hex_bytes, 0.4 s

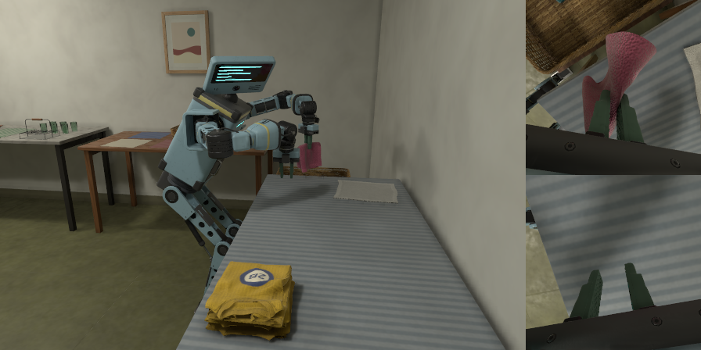R 100 475 1575, 3 98 17, 99 0 -15, 30. L 241 436 1976, 2 100 -1, 60 -2 -80, 10. Base. Camera 1388, 0 29 96, 100 1 0

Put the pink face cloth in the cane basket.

800800800800800800B96ACB71583B7A683B588F41800800800
